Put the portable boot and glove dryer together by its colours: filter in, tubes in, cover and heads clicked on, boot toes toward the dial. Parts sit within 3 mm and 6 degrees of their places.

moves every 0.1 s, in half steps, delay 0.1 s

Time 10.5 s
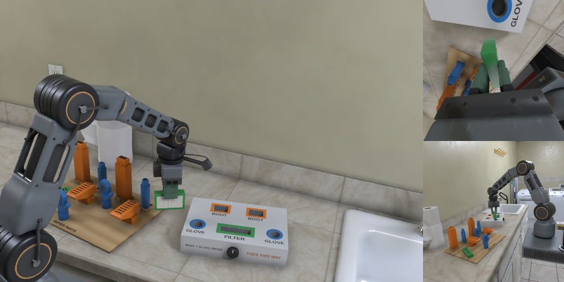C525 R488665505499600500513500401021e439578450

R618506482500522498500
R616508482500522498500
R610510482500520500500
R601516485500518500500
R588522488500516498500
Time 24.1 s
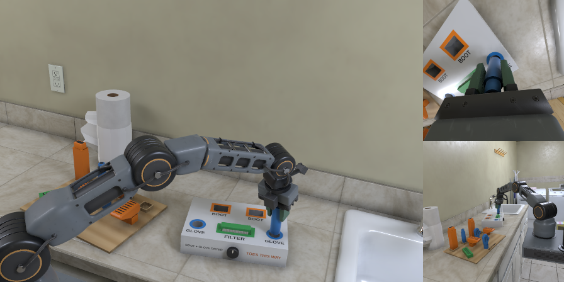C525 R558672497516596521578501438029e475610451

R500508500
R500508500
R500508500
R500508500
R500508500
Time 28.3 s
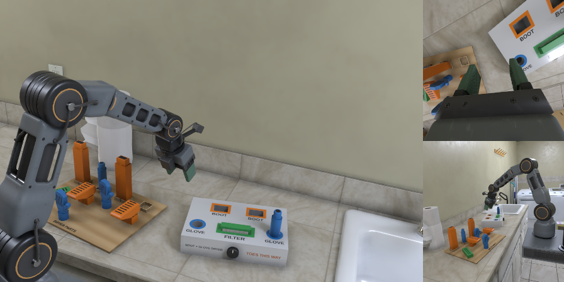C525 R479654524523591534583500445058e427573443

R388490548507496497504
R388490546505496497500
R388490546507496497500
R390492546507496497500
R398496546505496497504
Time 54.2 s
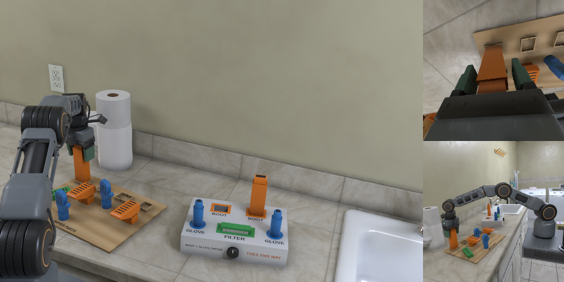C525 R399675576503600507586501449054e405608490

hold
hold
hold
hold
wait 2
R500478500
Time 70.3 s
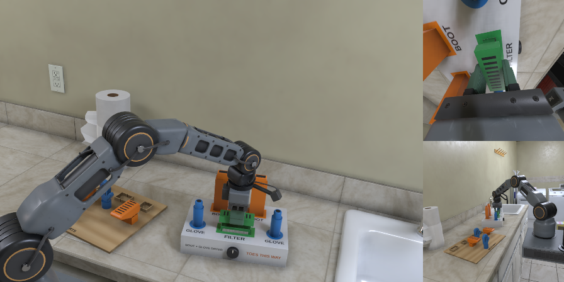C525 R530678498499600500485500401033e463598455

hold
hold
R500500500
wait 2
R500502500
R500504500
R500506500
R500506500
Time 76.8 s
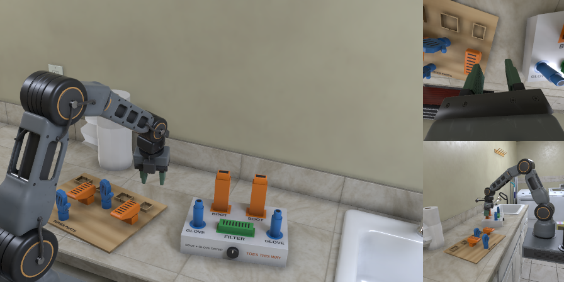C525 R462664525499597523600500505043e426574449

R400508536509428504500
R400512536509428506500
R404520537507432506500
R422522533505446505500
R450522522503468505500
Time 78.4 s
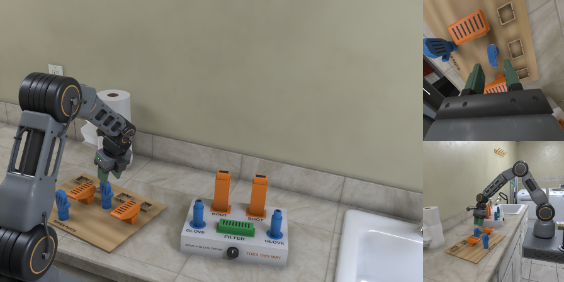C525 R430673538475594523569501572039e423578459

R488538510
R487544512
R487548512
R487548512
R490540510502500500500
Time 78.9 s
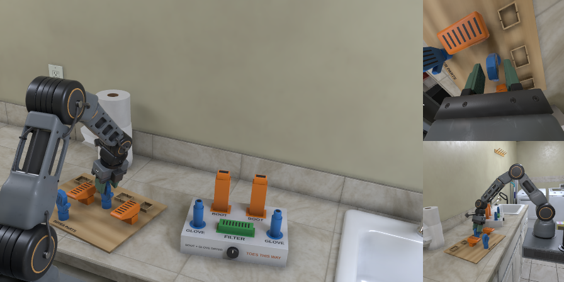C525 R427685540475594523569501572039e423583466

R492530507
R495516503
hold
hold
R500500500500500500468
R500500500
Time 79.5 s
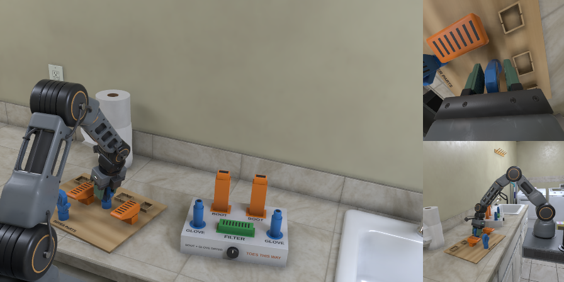C525 R426689542475594524569500572039e423585469

hold
hold
hold
hold
hold
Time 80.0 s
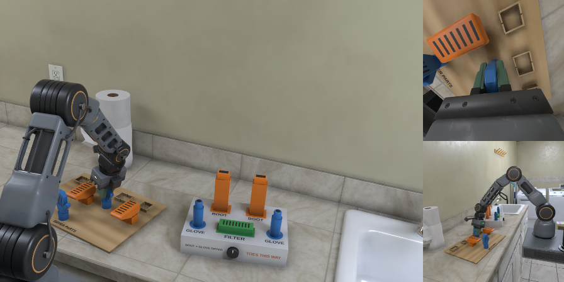C525 R426689542475594524569500572015e423585469

hold
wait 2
R500480498
R504458499500502500500
R518436494500510500500
R537422489500520500500
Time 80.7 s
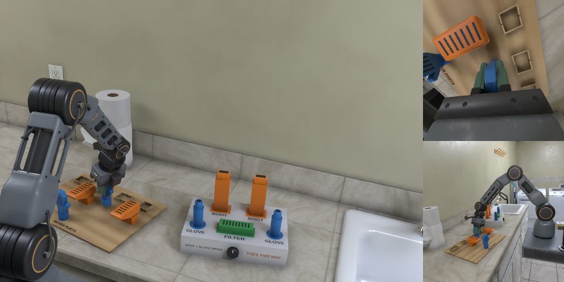C525 R426683541475594524570500571015e423581464

R561424482500532500500
R583434475500544500500
R598450470500552500500
R607462467500558500500
R611470466498560500500
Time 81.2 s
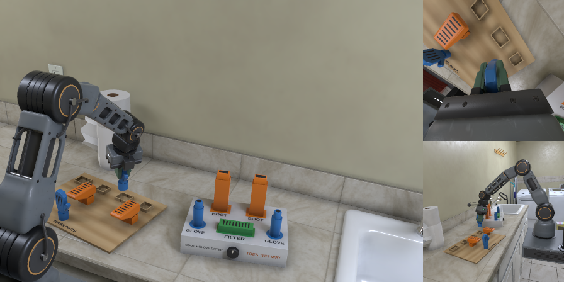C525 R447665535486594532592500540015e425575451

R614474465498562500500
R616476463500562498500
R616476463500562498500
R616474463500562500500
R616476463500562500500
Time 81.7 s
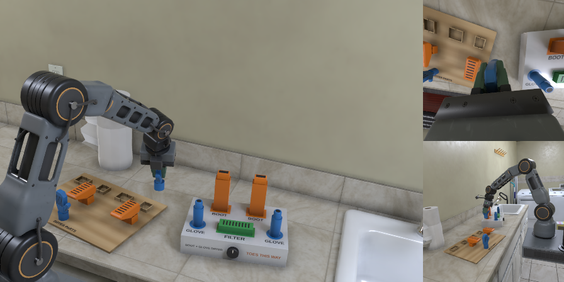C525 R478658525505594534599501483015e431574446

R616476461498562498500
R615476461498562498500
R615476461500562498500
R616476461500562498500
R615474461500562500500
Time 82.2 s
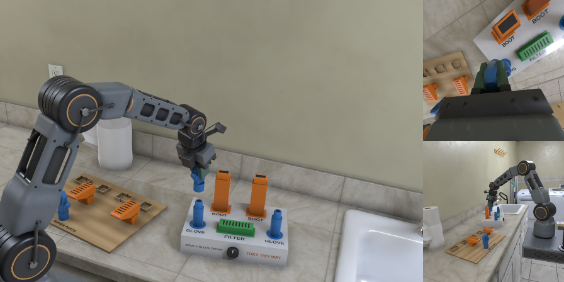C525 R512650513524594524569501428015e440578447

R615476461500562500500
R615476459498562498500
R613478460498562498500
R608482461500560498500
R606492463500558500500
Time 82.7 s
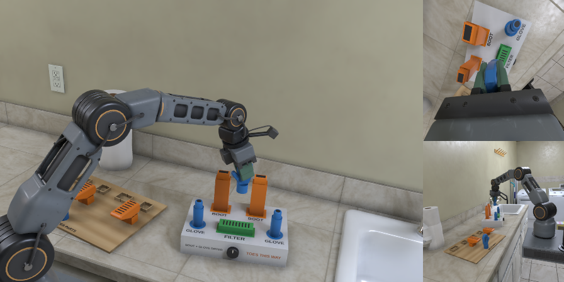C525 R539644503533594508523500403015e456589451

R593510466500550500500
R576530471500542498500
R546534483500526498500
R520530494500510500500
R504520499
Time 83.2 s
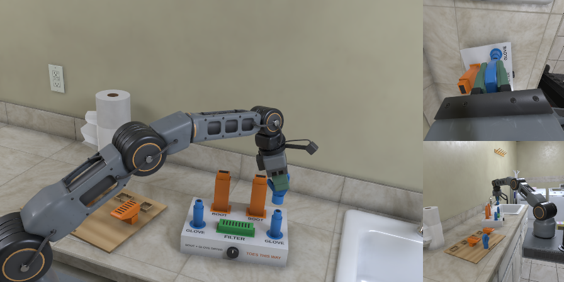C525 R559649495533594496486500401015e469605455

R500512500
R500506500
hold
R500502500
hold
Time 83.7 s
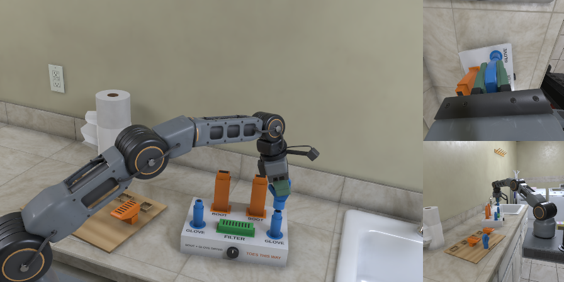C525 R559651495533594495486500401015e470605455

hold
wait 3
R500502502
R500504502500502498500
R500506500
R498506500
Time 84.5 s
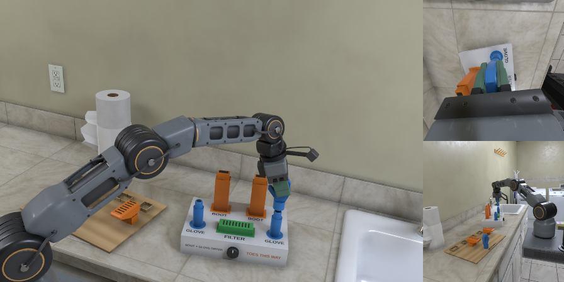C525 R559653495534594495485501401015e469605455

R498506500
R500506500
R500508500
R500508500
R500508500
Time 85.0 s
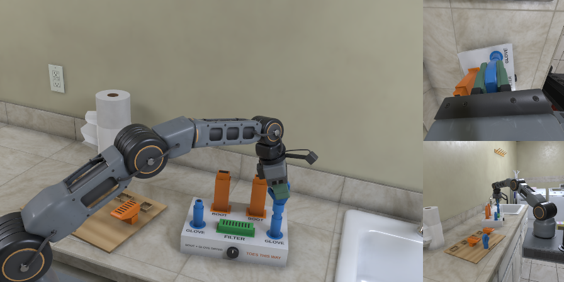C525 R559654495534594495485501401015e469605455

R500508500
R500508500
R500508500
R500508500
R500508500
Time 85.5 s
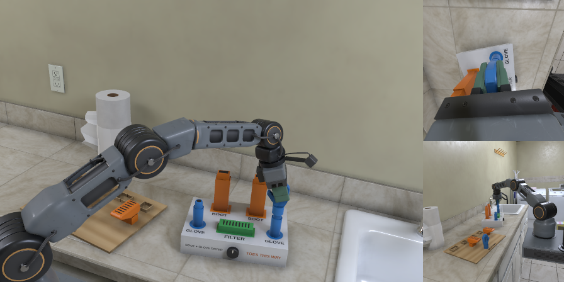C525 R559656495534594495485500401015e469605455

R500510500
R500512500
R500516500500500502500
R500518500
hold
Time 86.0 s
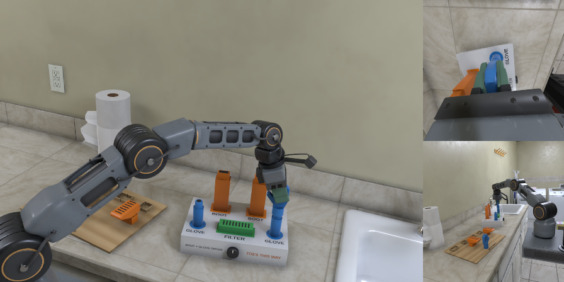C525 R559658495534594495485501401015e469605455

hold
hold
R500514500
R500520500
R500526500
R500532502
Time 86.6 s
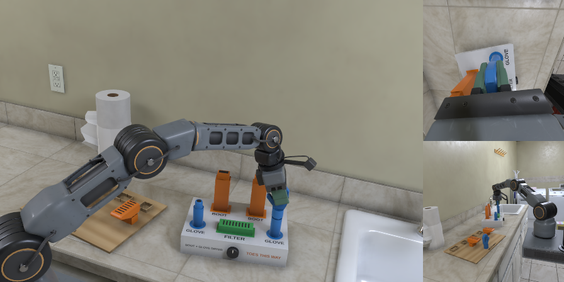C525 R559659495535594496485501401015e469605455

R500538502
R500542500
R502542500
hold
hold
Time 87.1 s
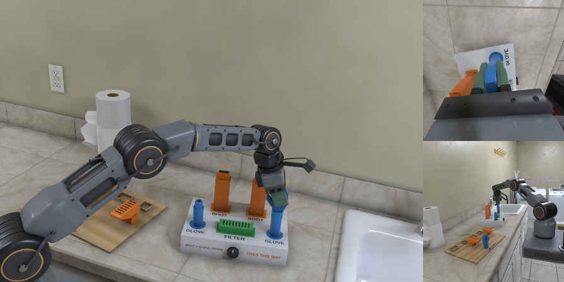C525 R559660495535594496485501401015e469605455

R502526500
R502518500
R502510500
R500502500500500502527
hold
hold
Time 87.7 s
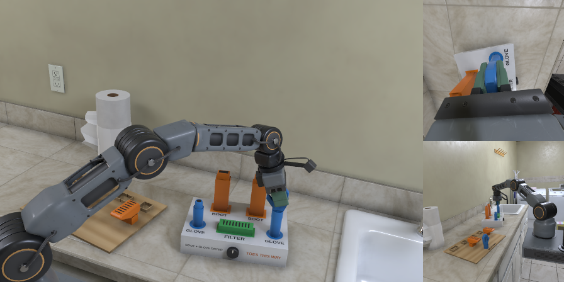C525 R559660495534594495485501401015e469605455

hold
R500500500
hold
hold
hold
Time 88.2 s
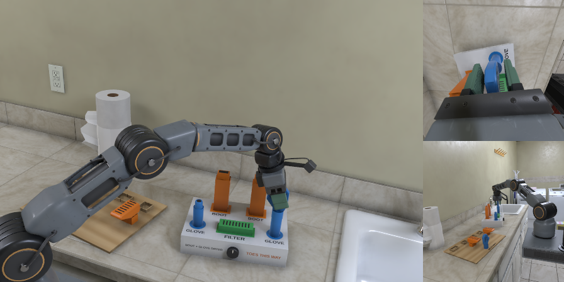C525 R559660495534594495485500401042e469605455

R498496500
R494482501
R485460503
R476434505
R464420507500496500500
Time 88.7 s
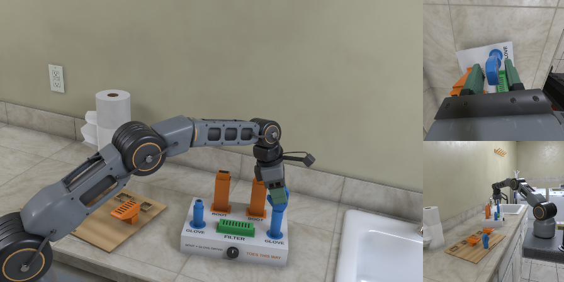C525 R555649496534594496485501401042e467601454

R436434511500482502500
R411460516499466506500
R392486520498452508500
R383506522498444508500
R379518523498442508500
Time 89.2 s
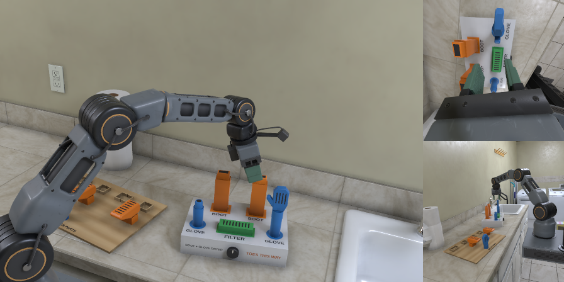C525 R532643500530595506519500402042e449583448

R377522523498440510500
R377524523496440509500
R377524521496440509500
R377524521494440507500
R377524521494438507497
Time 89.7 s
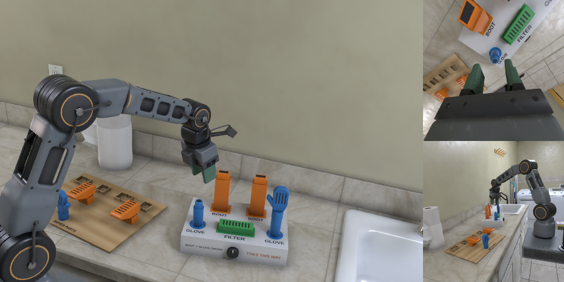C525 R498649506517597515569500427042e432574442

R377524523492438507497
R377524521492440507500
R377524521493440505500
R377522521493438505500
R377522521491438504500
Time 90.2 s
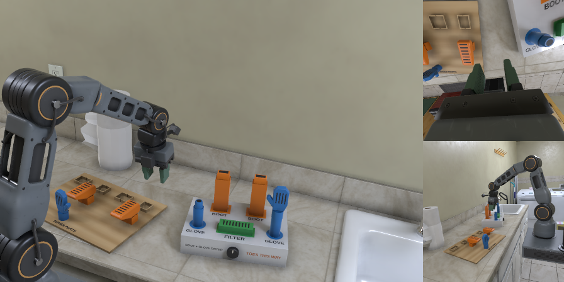C525 R465655512504599515597500477039e422571439

R377524519491438502500
R379524520492440500500
R379522522492440500500
R379522522492438500500
R379522522492438498500
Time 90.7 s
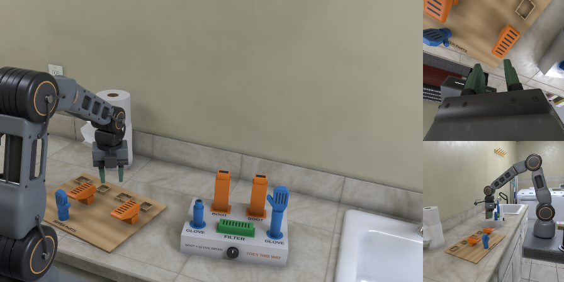C525 R432661517498600507594500533039e416570441

R381524520493440496500
R386526519493444496500
R396530519495448497500
R408532518496454497500
R436530511496468499500
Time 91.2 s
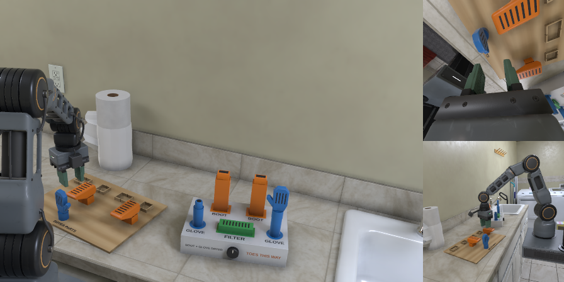C525 R401669521500600500564500577039e409573450

R466526507498482500500
R487520505
R495512503
R500506502
hold
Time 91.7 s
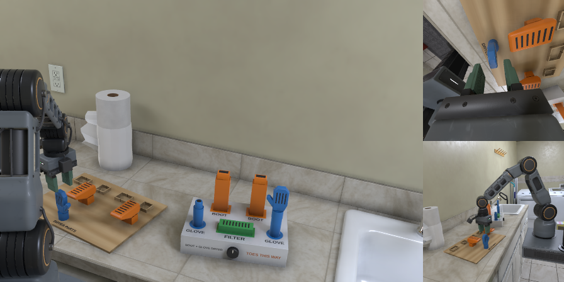C525 R398673522500600499560500580039e407575453

hold
R500500500
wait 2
R500518498
R500538498500502502500
R500552500
R500556500
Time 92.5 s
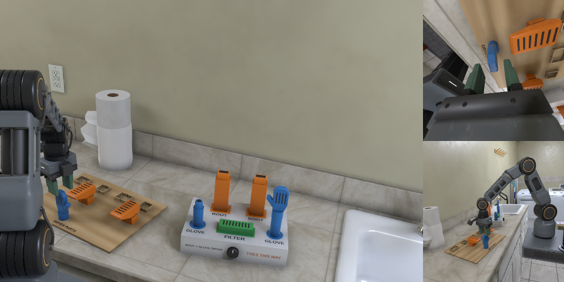C525 R398678522500600499561501579039e407577457

R498552500
R500542500
R500524500
hold
hold
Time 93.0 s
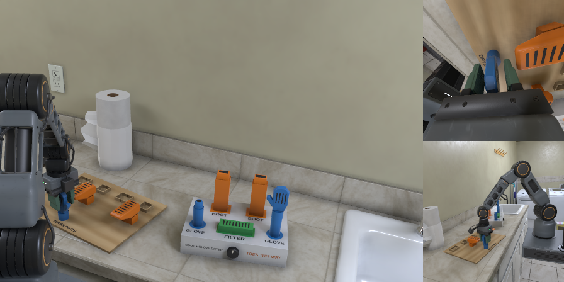C525 R398689522500600499561501579039e406580463

R500498500502500500467
hold
hold
hold
hold
hold
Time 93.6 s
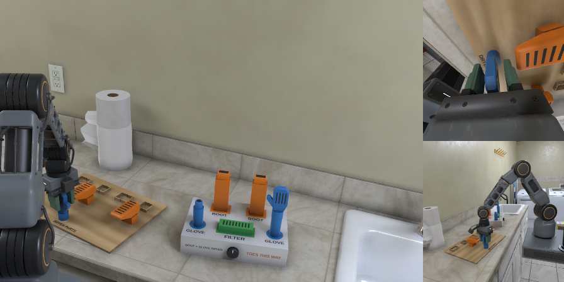C525 R398689522499600500561500579039e406579462

hold
hold
hold
hold
hold
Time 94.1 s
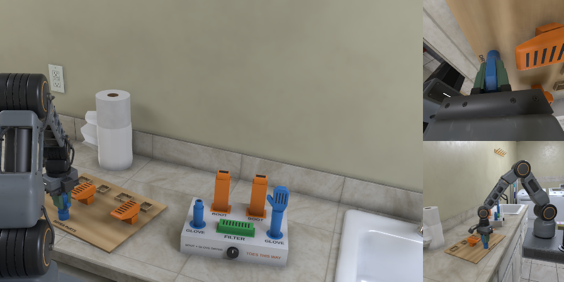C525 R398689522499600500561500579015e406579462

hold
R502480498
R506456499500502500500
R519430496500514500500
R538416494498528500500
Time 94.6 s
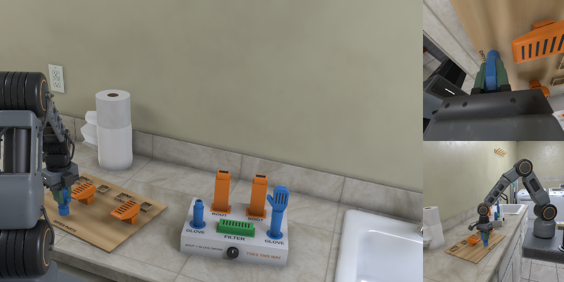C525 R400680522499600500564500576015e408576456

R566422489498546500500
R587436484500562500500
R595454483500570500500
R600468482500572498500
R600476482498572498500
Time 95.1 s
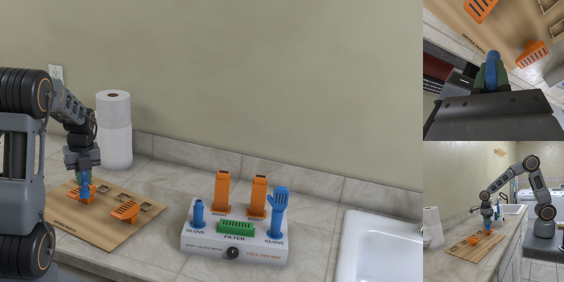C525 R425663517499600500597501524015e414572445

R600478482498574500500
R600480482500574500500
R602480483500572498500
R601478485500572498500
R599478484500572498500
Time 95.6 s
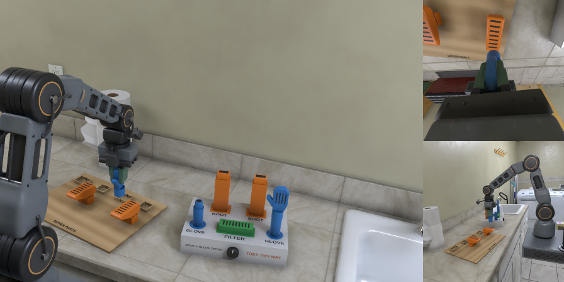C525 R449658513499600500593501463015e420571442

R600478482500574498500
R602478483500574500500
R601478485500572500500
R599480484498572500500
R600480482498572498500
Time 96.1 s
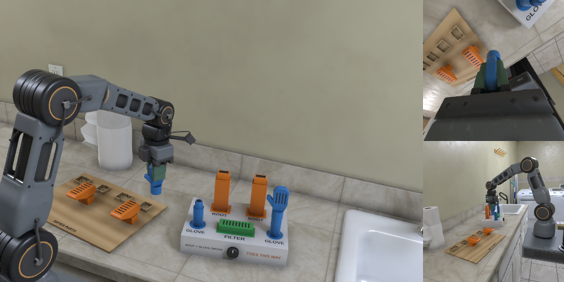C525 R476652508499600500548501412015e429573444

R600480482500572498500
R595486483500570498500
R587494486500564500500
R564506489500546500500
R536514493500526498500
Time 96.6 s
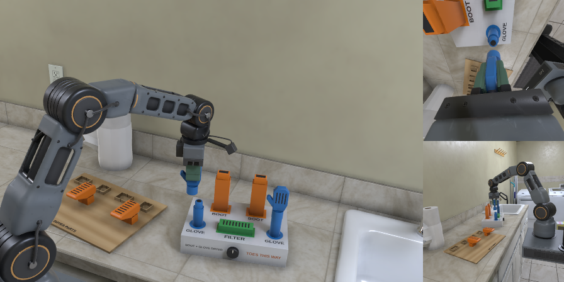C525 R500649504499600500490500401015e440578448

R515514497500512498500
R504510501
hold
R500502500
hold
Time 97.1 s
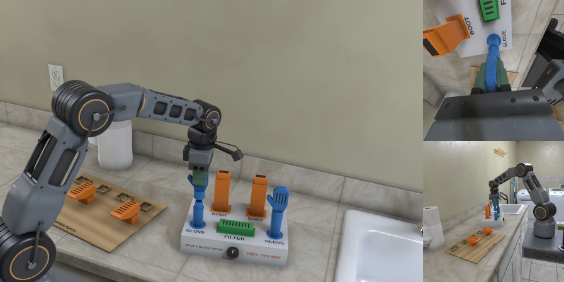C525 R502652503500600500485500401015e442579448

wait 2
R498500500
R498504500
R500506500
R500506500
R500506500
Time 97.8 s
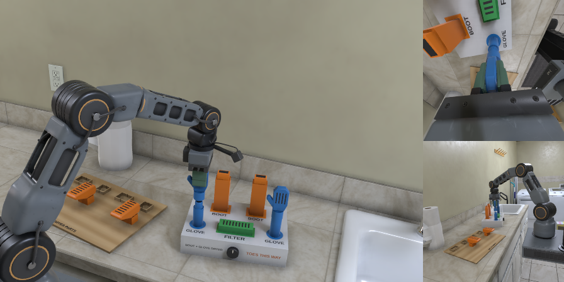C525 R502653503500600500485500401015e442579449

R500506500
R500508500
R500508500
R500508500
R500508500
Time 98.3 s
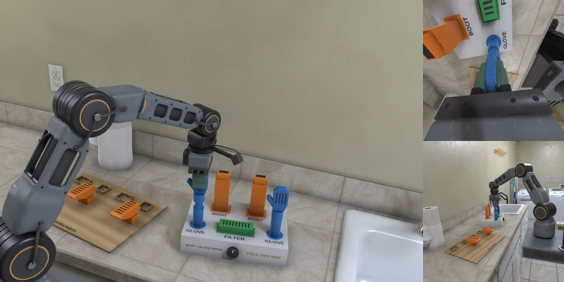C525 R502655503500600500485500401015e442579449

R500508500
R500508500
R500508500
R500508500
R500508500
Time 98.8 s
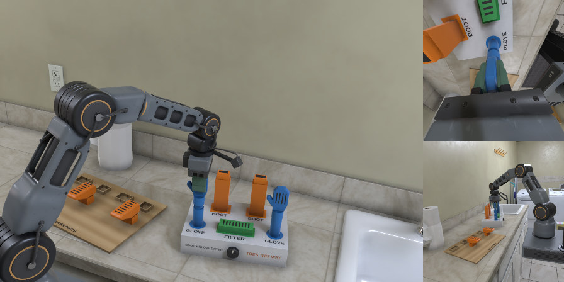C525 R502657503500600500485500401015e442580449

R500510500
R500512500
R500512500
R500510500
hold
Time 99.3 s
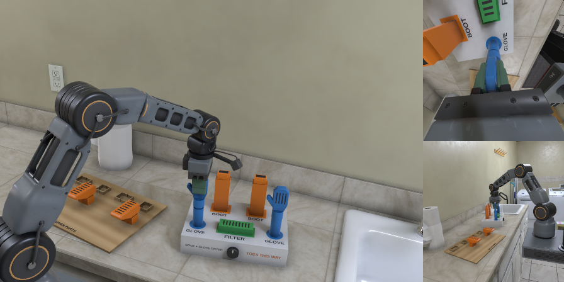C525 R502659503500600500485501401015e443580450

hold
R500512500
R500518500
R500522500
R500526500498498502500
R500526500
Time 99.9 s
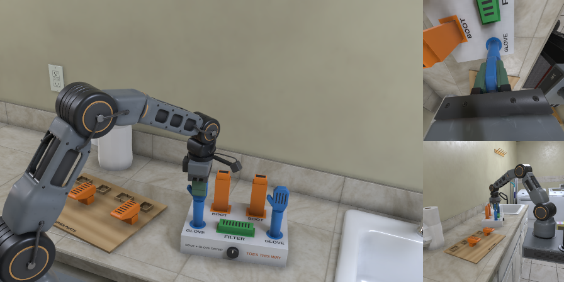C525 R502660503500600500485500401015e443580450

R500530500
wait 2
R500524500
R500516500
R500508500
R500502500500500500527
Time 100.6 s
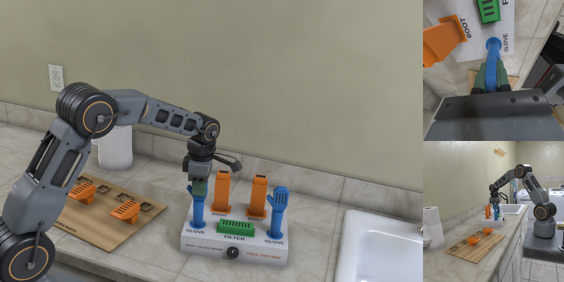C525 R502660504500600500486500401015e443581450

R500500498
hold
R500500500
hold
hold
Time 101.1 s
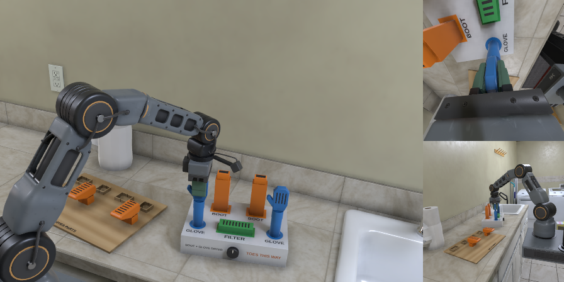C525 R502660503500600500486500401028e443580450

hold
hold
R500498500
R500482500
R500460500
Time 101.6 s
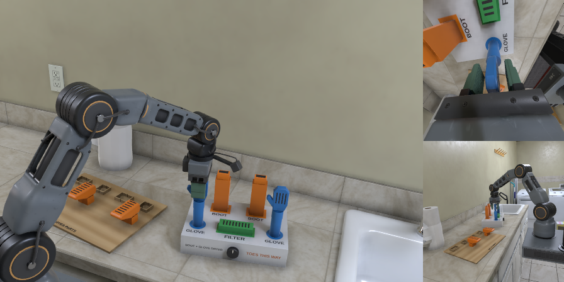C525 R502657503500600500486500401042e443580450

R498434500
R489422504498498498503
R454446513497486493500
R419480524499472487506
R399508532500464482500
